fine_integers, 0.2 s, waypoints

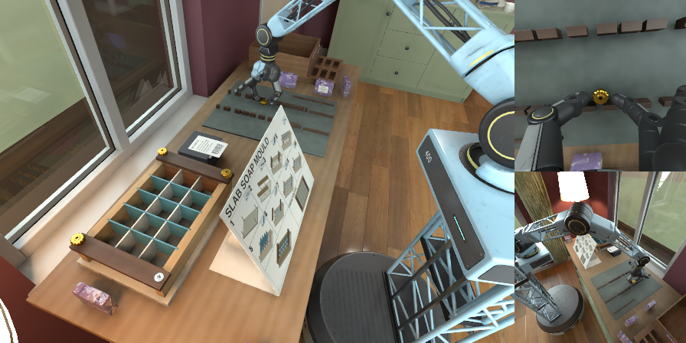R 614 -616 39, 0 -1 -100, 95 -32 1, 37, tips 0 -32 176, 30 125 157, 0 29 178, -30 123 159. Base. Camera 549 500 726, 4 -70 -72, -99 -12 6
61393,-61593,3885,25476,18220,-60,3730,0,-3151,17596,3034,12452,15721,0,2909,17790,-3034,12275,15880,0,0,0

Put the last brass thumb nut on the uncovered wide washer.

61401,-61613,3258,25468,18220,-60,3756,0,-3109,17530,3034,12453,15738,0,2946,17799,-3034,12506,15659,-4,0,1
